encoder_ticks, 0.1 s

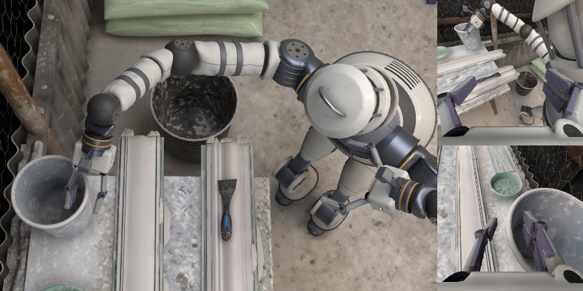R joints 137 44 102 56 -83 -69 161, 679 -302 937, 66 32 -68, 50 -86 8, 50. L joints 163 65 110 124 142 60 7, 272 65 1075, 20 -86 -47, -96 -27 9, 120. Torso joints 294. Camera 765 146 2250, -28 -23 -93, -70 71 4
3602,2545,3211,2684,1101,1263,3878,50,3902,2785,3297,3454,3665,2727,2131,120,294

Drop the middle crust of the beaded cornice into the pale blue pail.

3602,2546,3212,2683,1104,1263,3877,10,3902,2785,3297,3454,3665,2727,2131,120,294
